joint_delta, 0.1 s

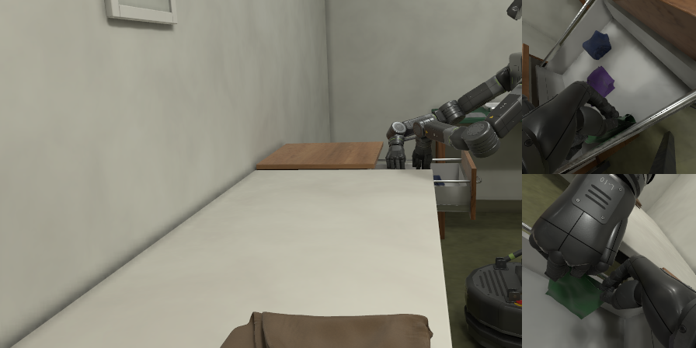R joints 61 10 -67 56 99 -56 -65, 525 63 723, -4 22 -98, 2 98 21, 0, tips 15 37 126, 25 50 126, 7 51 126, -11 43 56, -22 42 51. L joints 52 30 -65 98 65 -71 -36, 430 65 724, 8 21 -98, 1 98 21, 0, tips 15 -36 126, 24 -48 125, 8 -50 127, -10 -43 56, -22 -42 51. Torso joints 243. Base. Camera 464 2213 1227, 29 -93 -21, -96 -28 -7

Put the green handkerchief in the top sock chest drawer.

R482504517487516500459501t500518494i497492497m499492496r500500500l500500500 L501481486485479495510501t502482494i498505498m498509495r500500500l501501501 B500500500
